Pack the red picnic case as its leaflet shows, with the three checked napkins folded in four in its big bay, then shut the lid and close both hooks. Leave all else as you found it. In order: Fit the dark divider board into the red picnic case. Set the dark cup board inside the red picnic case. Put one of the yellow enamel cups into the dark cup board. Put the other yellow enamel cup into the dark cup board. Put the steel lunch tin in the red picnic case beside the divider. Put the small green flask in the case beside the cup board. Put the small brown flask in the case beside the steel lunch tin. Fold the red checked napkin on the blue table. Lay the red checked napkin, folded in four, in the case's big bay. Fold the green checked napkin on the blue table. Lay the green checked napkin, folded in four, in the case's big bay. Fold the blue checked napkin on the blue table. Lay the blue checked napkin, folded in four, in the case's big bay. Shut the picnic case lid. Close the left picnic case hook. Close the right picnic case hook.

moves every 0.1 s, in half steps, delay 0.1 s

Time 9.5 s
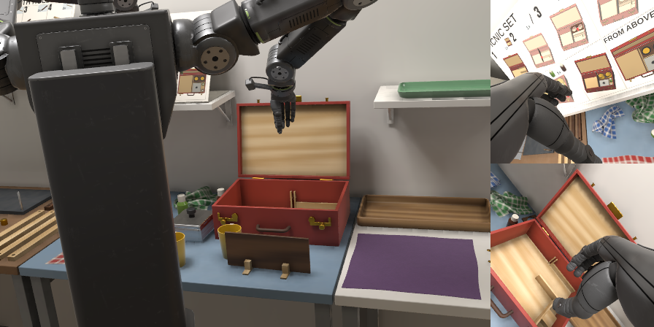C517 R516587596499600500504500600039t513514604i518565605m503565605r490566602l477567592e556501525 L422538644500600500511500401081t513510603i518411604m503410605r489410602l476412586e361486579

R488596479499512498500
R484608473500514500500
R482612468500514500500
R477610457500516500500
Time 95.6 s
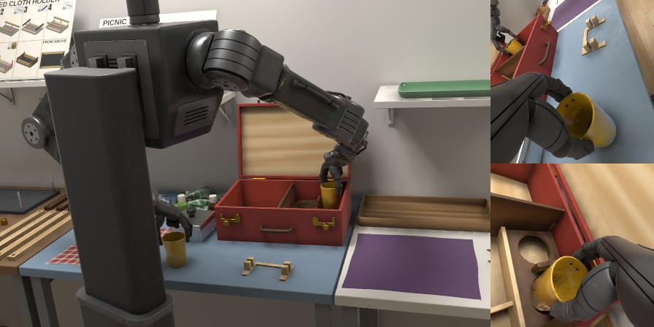C517 R554646633500600500460500592055t513508604i520576606m505576605r491535547l482535543e546573547 L441651578500600500402500482056t513493604i520424605m505425605r491464547l482465543e358577609

R499516498
R499508498
hold
hold
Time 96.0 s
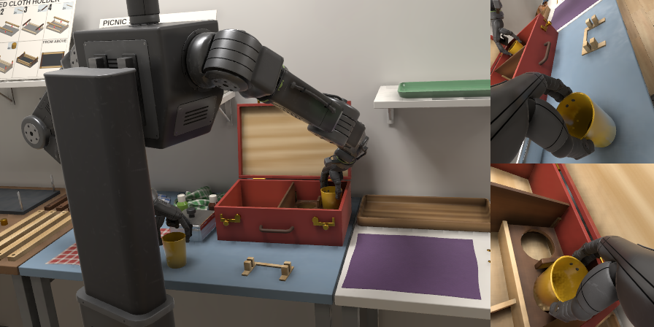C517 R554648633500600500460500592055t514508604i520576605m505576605r491536547l482535543e544574548 L441651578500600500402500482056t513493604i520424605m505425605r491464547l482465542e358577609

hold
R499500498
R499502498
R499506496
R499508496
R499508496
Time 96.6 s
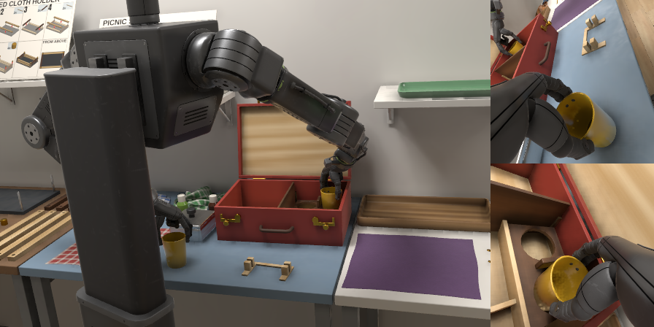C517 R554649633500600500460500592055t514508604i520576605m505576605r491536547l482535543e544574549 L441651578500600500402500482056t513493604i520424605m505425605r491464547l482465543e358577609

R499506498t500516498
hold
hold
hold
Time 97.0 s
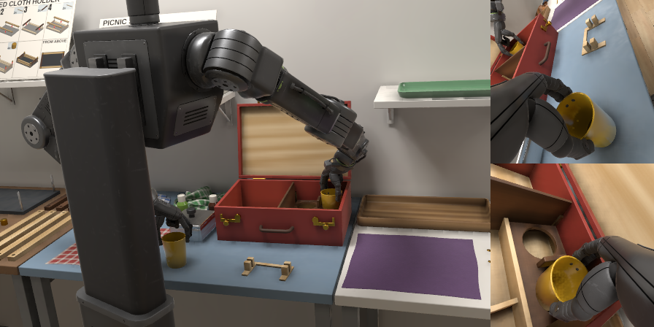C517 R554650633500600500460500592055t514508604i520575605m505575605r491536547l482535543e543574550 L441651578500600500402500482056t513493604i520424605m505425605r491464547l482465543e358577609

L500500500
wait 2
Rt499512499i500494500m500494499
Rt500504500i500498500m500498500
Rt500499500i500501500m500501500 Lt500484498r500499500
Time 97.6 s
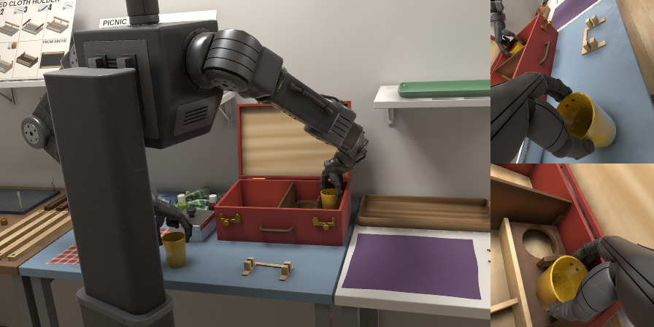C517 R554650633500600500460500592055t513507604i520575605m505575605r491536547l482535543e543574550 L441652578500600500402500482056t513493604i520424605m505425605r491464547l482465542e358577609

Rt500499500i500502500m500502500 L499498498
Rt500499500i500502500m500502500
Rt500498500i500503500m500503500
Rt500494500i500504500m500504500r500499501l500500501
Ri500502500m500504500r500499504l500499503
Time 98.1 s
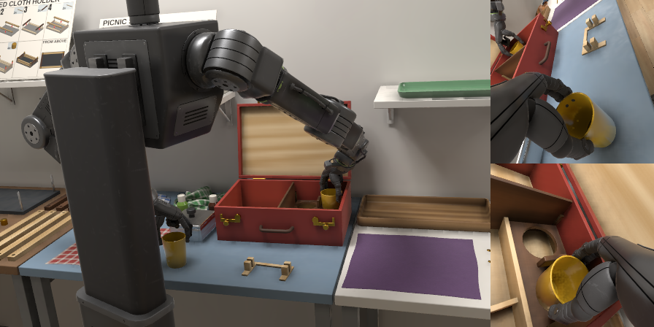C517 R554650633500600500460500592061t513504604i520579605m505578605r491536547l482535543e543574550 L441651578500600500402500482056t512493604i520424605m505424605r491464547l482465542e358577609

Ri500499500m500504500r500499503l500499502
Rt499499500r500499506l501499504
Rm500503500l500500503
hold
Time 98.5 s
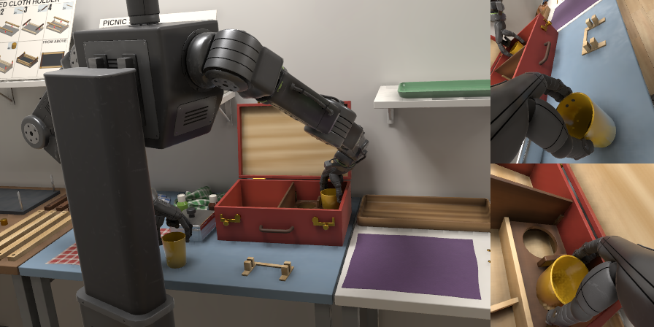C517 R554650633500600500460500592068t513500604i520579605m506581605r492534553l482534547e543574550 L441651578500600500402500482056t512493604i520424605m505424605r491464547l482465542e358577609

Rr500500502l500500501
hold
Rm499502499l500500501
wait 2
R499496498l501499501
R499492498
R499486498m499503500
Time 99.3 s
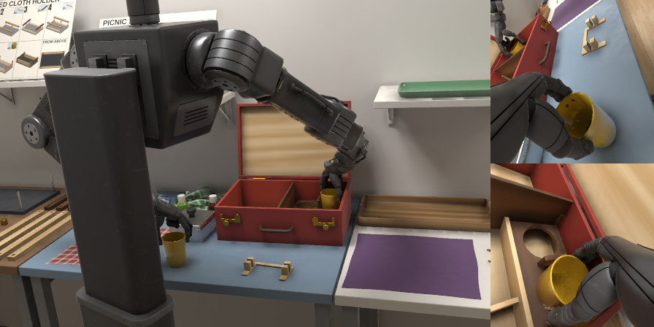C517 R554650632500600500460500592067t513500604i520579605m505581605r492534555l482533550e543574549 L441651578500600500402500482056t512493604i520424605m505424605r491464547l482465542e358577609

R499480498
R499472498 Lt502484499
R499466498
R499460498m500502499
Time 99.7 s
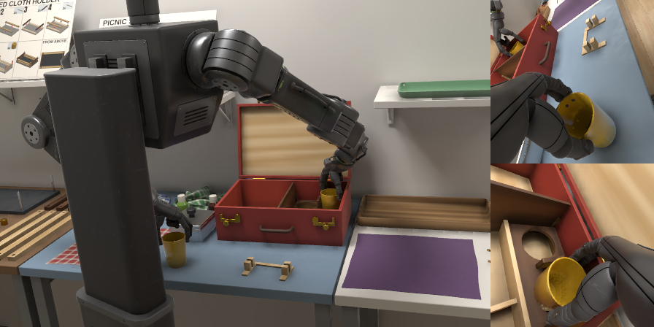C517 R554647633500600500460500592068t513500604i520579605m505582605r492534555l482533550e545573548 L441651578500600500402500482056t512493604i520424605m505425605r491464547l482465542e358577609

R499456498
R499452498e529476484
R499454496m500498500e527476486
R499462496m500496501
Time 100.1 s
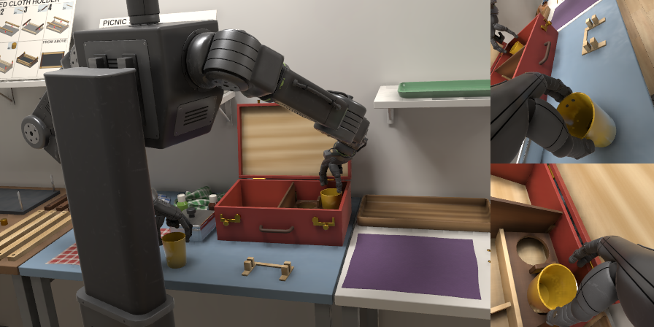C517 R554641633500600500460500592069t513500604i520579605m505584605r492534555l482533550e549570545 L441651578500600500402500482056t513493604i520424605m505425605r491464547l482465542e358577609

R499472496m500495501
R498482499
hold
hold
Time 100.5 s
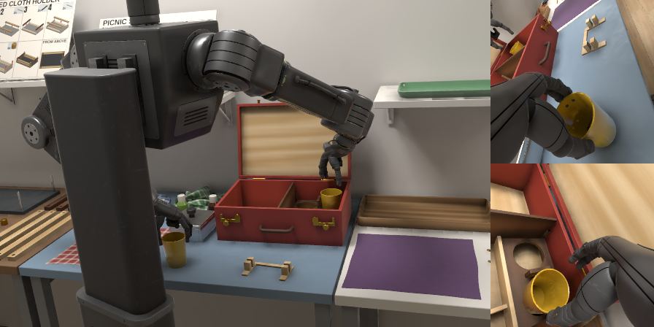C517 R554637633500600500460500592066t513500604i520579605m505579606r492534555l482533550e551568544 L441651578500600500402500482056t513493604i520424605m505425605r491464547l482465542e358577609

hold
hold
R502490491 L504490499
R502482485 L508480500t500484498
R505462474 L521464502
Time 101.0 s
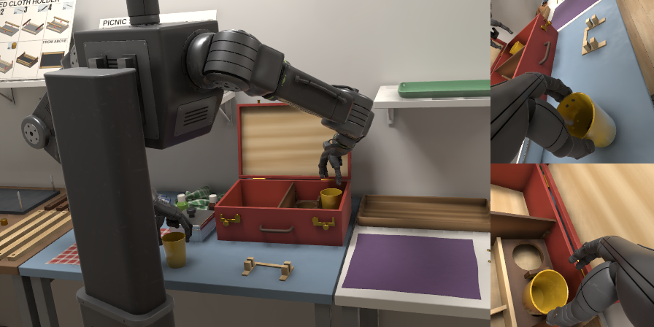C517 R554636632500600500460500592066t513500604i520579605m505579606r492534555l482533550e552568543 L441651578500600500402500482056t513493604i520424605m505425605r491464547l482465542e358577609

R507448460 L537452504
R515442435 L564448507500498500500e538528516
R519448414 L585454507
R522464396 L601458511500496500500
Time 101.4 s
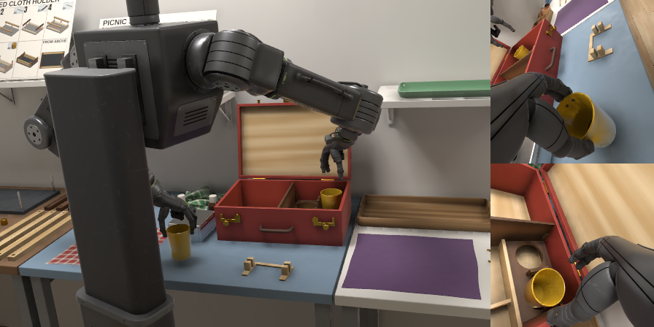C517 R556628624501600500461500592066t513500604i520579605m505579606r492534555l482533550e559564533 L449644579500600500402500481056t512493604i520424605m505425605r491464547l482465542e363580611

R526478387 L607460511500496500500
R527490382500498500500 L608456513500496500500
R527494382e522476394 L604450516500496500500
R526496380 L599440518500496500500
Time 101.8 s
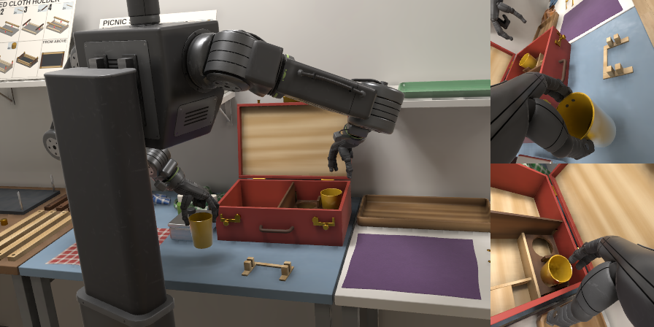C517 R559625610501600500460500592066t513500604i520579605m505578606r492534555l482533550e564561516 L464638581500600500402500480056t512493604i520424605m505425605r491464547l482465542e376589612

R527496382 L593434521
R526496380499498502500 L590428522501496498500
R527496382 L588426525501496498500
R525496391 L586432534e608502542
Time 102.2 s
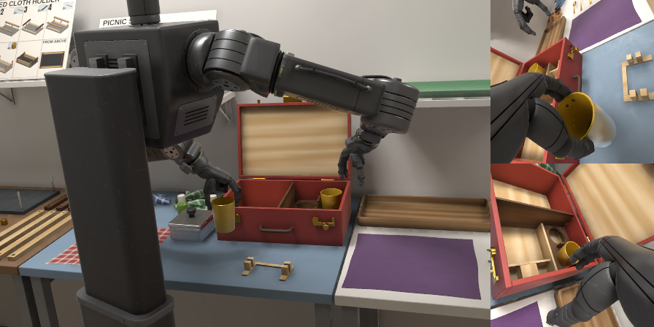C517 R564625592501600500460500592066t513500604i520579605m505578606r492534555l482533550e565557500 L478629585500600500403500477056t512493604i520424605m505425605r491464547l482465542e390595614

R522496402 L587440544500496500500e612472574
R516496425 L583458560500496500500e600456580
R510498447 L581472573e579456565
R504498470 L577486582500496500500e559466546
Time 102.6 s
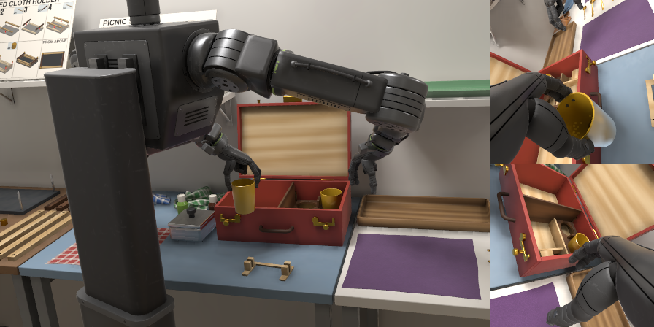C517 R568624576500600500459500591066t513500604i520579605m505578606r492534555l482533550e564553489 L494620593500600500403500475056t512493604i520424605m505425605r491464547l482465542e406590624

L576492586e551472533
L575496587499496498500e549476526
L575496589
L575496589
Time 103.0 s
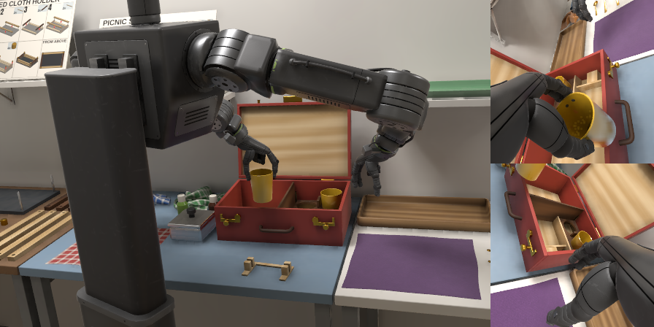C517 R568624574500600500459500591066t513500604i520579605m505578606r492534555l482533550e564552488 L504619605499600500403499474056t512493604i520424605m505425605r491464547l482465542e414586628

L573496589501498498500
L573498589501496498500
L573498589
L573498588
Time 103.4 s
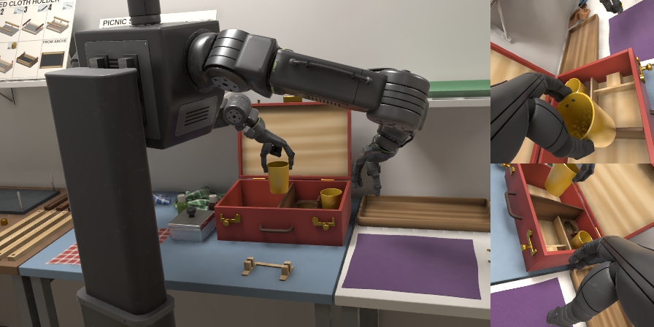C517 R568624574500600500459500591066t513500604i520579605m505578606r492534555l482533550e564552488 L516619618500600500404500473056t512493604i520424605m505425605r491464547l482465542e422583631

L573500588
L572512584502496499500
L566528579
L550550561
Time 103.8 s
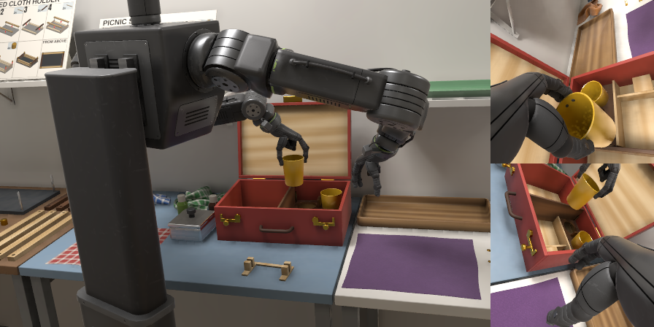C517 R568624574500600500459500591066t513500604i520579605m505578606r492534555l482533550e564552488 L528620632500600500404500471056t512493604i520424605m505425605r491464547l482465542e432579631

L532564539
L516562520
L505550509
L501530504
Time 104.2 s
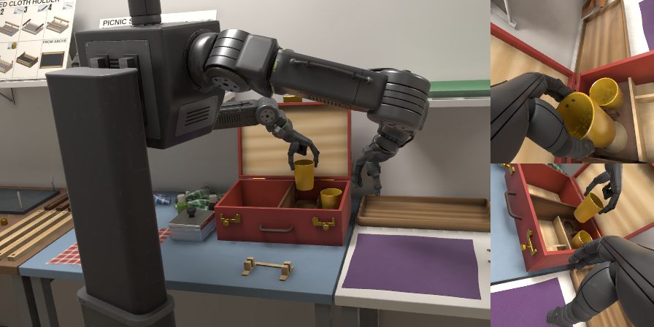C517 R568624574500600500459500591066t513500604i520579605m505578606r492534555l482533550e564552488 L534629638500600500404500471056t512493604i520424605m505425605r491464547l482465542e437580628

hold
hold
hold
hold
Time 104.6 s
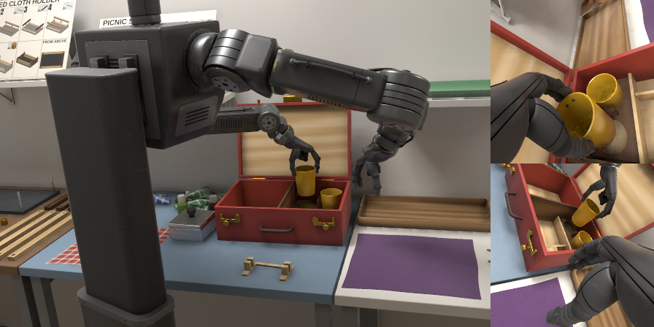C517 R568624574500600500459500591066t513500604i520579605m505578606r492534555l482533550e564552488 L535631639500600500404500471056t512493604i520424605m505425605r491464547l482465542e437581627

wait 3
L494498500
R494498502 Le500492506
hold
hold
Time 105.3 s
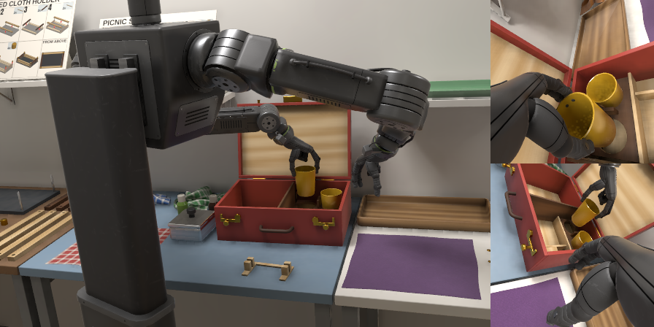C517 R568624574500600500459500591066t513500604i520579605m505578606r492534555l482533550e564552488 L534632639500600501404500471056t512493604i520424605m505425605r491464547l482465542e437580628

hold
R498498499
L496498499498500501500
hold
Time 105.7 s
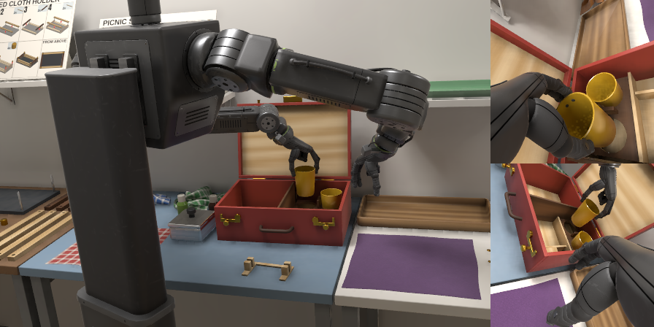C517 R568624575500600500459500591066t513500604i520579605m505578606r492534555l482533550e564552488 L534632639500600500404500471056t512493604i520424605m505425605r491464547l482465542e437580628

L496500501
L498504501500496500500
L498512501500492500500
L498524499500484500500
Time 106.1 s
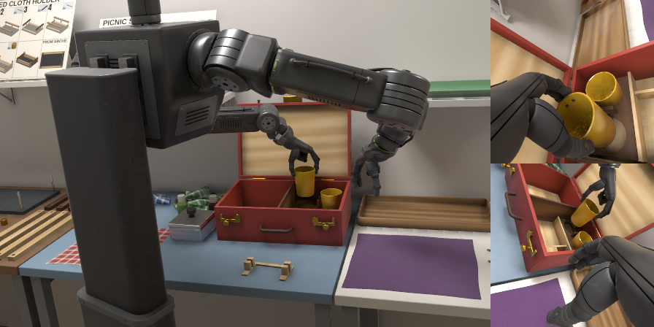C517 R568624575500600500459500591066t513500604i520579605m505578606r492534555l482533550e564552488 L534632639500600500405499469056t512493604i520424605m505425605r491464547l482465542e437580628

L498536499500482500500
L498546499499480498500
L498552499501484498500
L496552499502488499500
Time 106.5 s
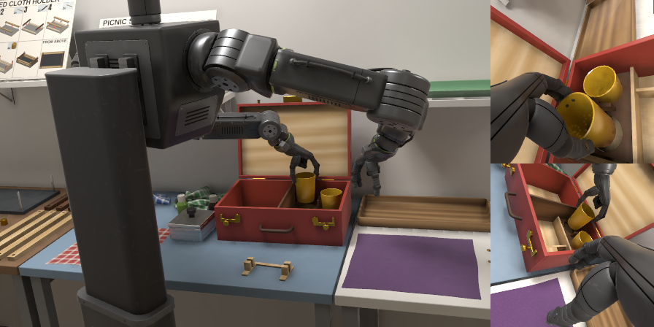C517 R568624574500600500459500591066t513500604i520579605m505578606r492534555l482533550e564552488 L534639639500600500408500460056t512493604i520424605m505425605r491464547l482465542e438583624

L496550499
L496544499
L496538499
L498530499
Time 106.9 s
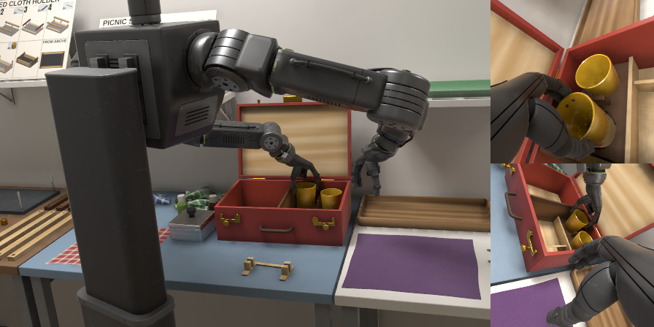C517 R568624575500600500459500591066t513500604i520579605m505578606r492534555l482533550e564552488 L534646639499600500409500457056t512493604i520424605m505425605r491464547l482465542e440585621

L498522499499500498500
L498516499
hold
hold
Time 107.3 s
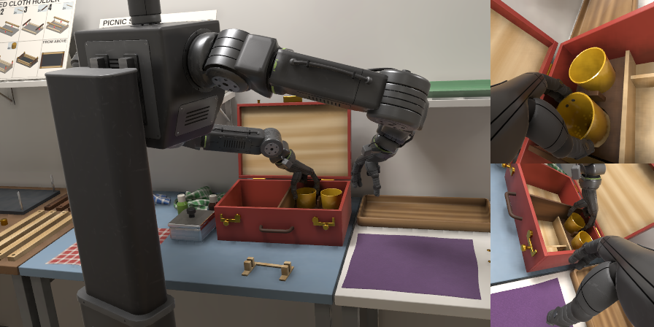C517 R568624575500600500459500591066t513500604i520579605m505578606r492534555l482533550e564552488 L534650639500600500409500458056t512493604i520424605m505425605r491464547l482465542e441586620

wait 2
Lt500492500i500504500m500504500
Lt500499500i500500501m500500501
L496500501t500501500i500499500m500499500
Lt500501500i500498500m500498500
Lt500502500i500498500m500498500
Lt500502500i500497500m500497500
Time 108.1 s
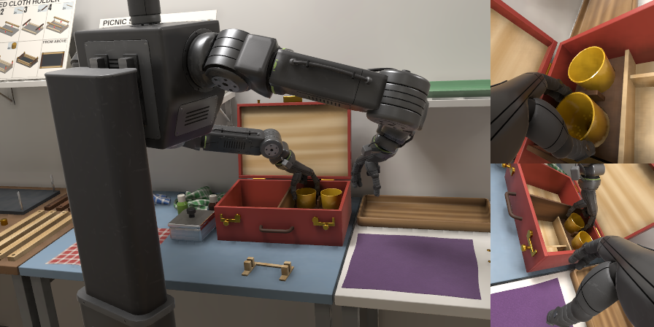C517 R568624575500600500459500591066t513500604i520579605m505578606r492534555l482533550e564552488 L534650639500600500409500457060t512495604i520422605m505422605r491464547l482465542e441586620

L498498499t500506500i500497500m500497500r500502502l500501503
Lt500505500m500499500r500501503
Lt500503500m500501500r500502505l500502505
Li500499500r500500504l500500503
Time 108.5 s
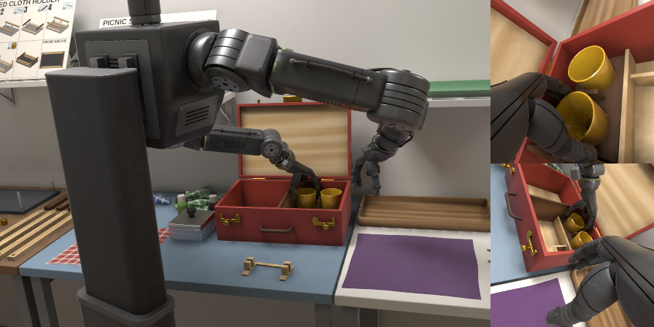C517 R568624575500600500459500591066t513500604i520579605m505578606r492534555l482533550e564552488 L534650639500600500410500457067t512500604i520420606m505421605r491465550l482466546e441586620

Lr500500502l500500502
Lr500500502l501500501
Ll500500501
Lr500500502l500500501
Li500499499l500500501
Lr500500501
hold
Li500501500r500501501l501500501
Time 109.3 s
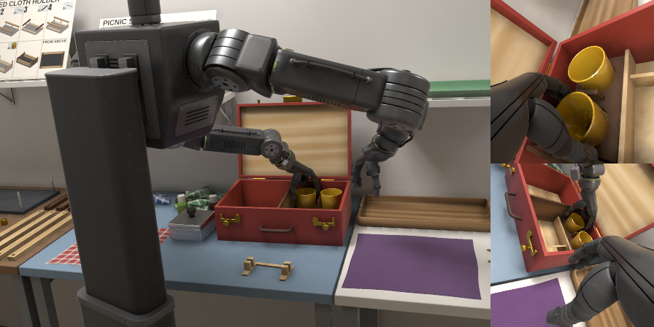C517 R568624574500600500459500591066t513500604i520579605m505578606r492534555l482533550e564552488 L534650639500600500409500457067t512500604i520419605m505421605r492466555l482467549e441586620

L498494499
L496490501i500502501
L496484501l500501500
L496476501i500501500
L496468499
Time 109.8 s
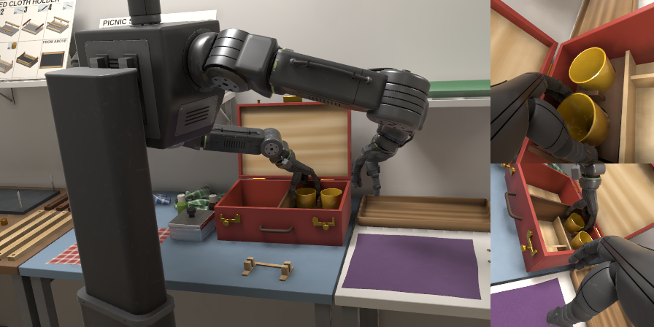C517 R568624574500600500459500591066t513500604i520579605m505578606r492534555l482533550e564552488 L534649639500600500409500458066t512500604i520421606m505421605r492467556l482467550e440585621

L498464499
L498466499
L498474499
hold
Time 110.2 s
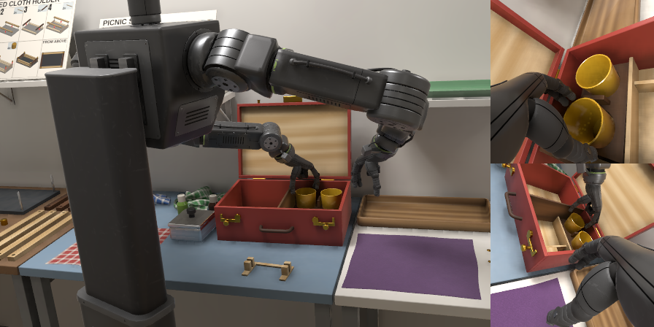C517 R568624575500600500459500591066t513500604i520579605m505578606r492534555l482533550e564552488 L534644639500600500410500457066t512500604i520422605m505421605r492467556l482468550e439585622

hold
hold
hold
L498488499t500496500i500504500m500503500
L496476499t500494500i500506500m500505500
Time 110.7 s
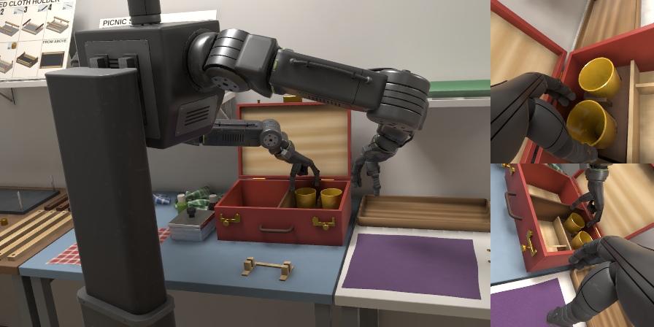C517 R568624575500600500459500591066t513500604i520579605m505578606r492534555l482533550e564552488 L534643639500600500409500457066t512500604i520422605m505421605r492467556l482468550e439584622

L493452498t500494500m500505500
L483436499500502500500t500497500i500502500m500501500
L454436492500504500500t501492500i500504500m500503499r500500499e452490535
L421448487500506500500t500499500i500501500m500502500r500499500
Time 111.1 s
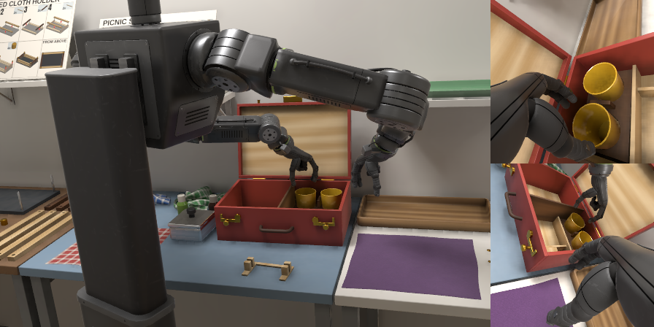C517 R568624574500600500459500591066t513500604i520579605m505578606r492534555l482533550e564552488 L533636638500600500409500458055t512494604i520427605m505426605r492467555l482468550e435583626

L393468482500508500500
L378482481498508501500
L373490478498508501500
L371494476498508501500
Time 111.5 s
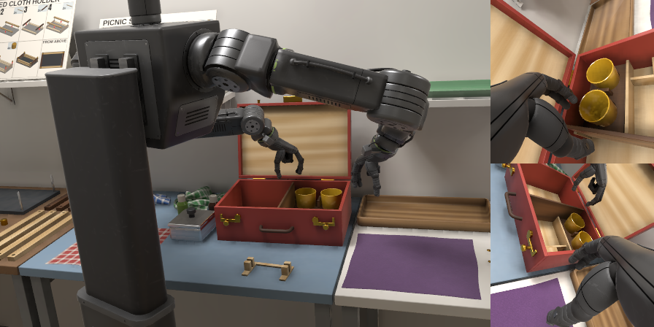C517 R568624575500600500459500591066t513500604i520579605m505578606r492534555l482533550e564552488 L516630636501600500408501461052t512493604i520428605m505428605r492466555l482468550e418584630

L371494476500510500500
L371496478501510502500
L371496478499510502500
L371498478499510502500
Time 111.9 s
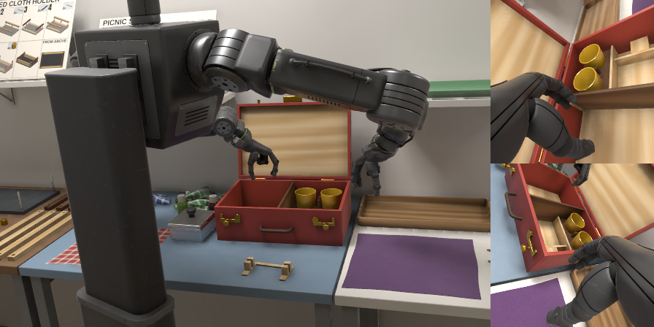C517 R568624574500600500459500591066t513500604i520579605m505578606r492534555l482533550e564552488 L497630633501600501406501466052t512493604i520428605m505428605r492466555l482468550e399582631

L369504479498510501500e380452501
L371510478498510501500
L371518478498510501500
L374526480498510501500
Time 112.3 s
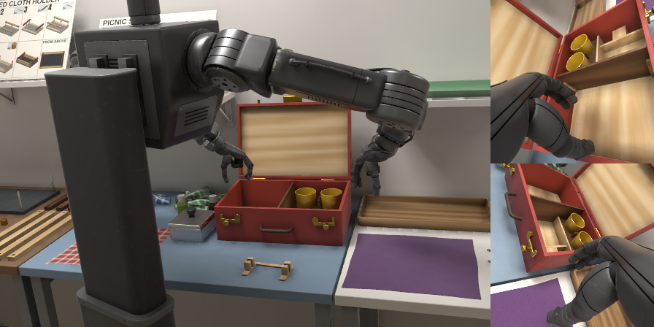C517 R568624575500600500459500591066t513500604i520579605m505578606r492534555l482533550e564552488 L480630630501600500405501470052t512493604i520428605m505428605r492466555l482468550e380575631

L376534481500510500500
L379540482500510500500
L387540484501510502500
L400536485499508502500
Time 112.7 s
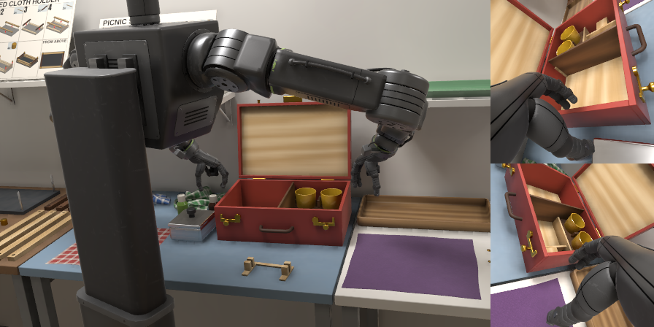C517 R568624575500600500459500591066t513500604i520579605m505578606r492534555l482533550e564552488 L461635628501600500403501475052t512493604i520428605m505428605r492466555l482468550e366565628

L421528487498506501500
L445520491498504501500
L467510495500504500500
hold
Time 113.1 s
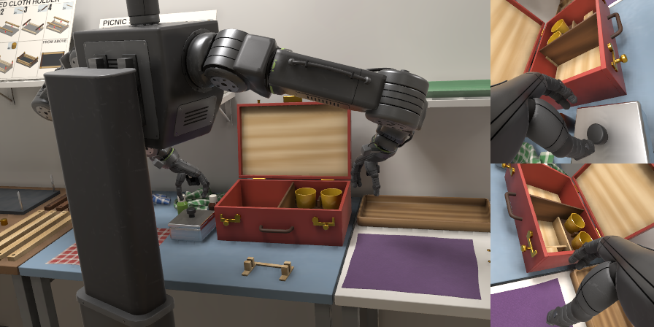C517 R568624575500600500459500591066t513500604i520579605m505578606r492534555l482533550e564552488 L449640626500600500402500478052t512493604i520428605m505428605r492466555l482468550e360560626

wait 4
L499500498
hold
L501500498
hold
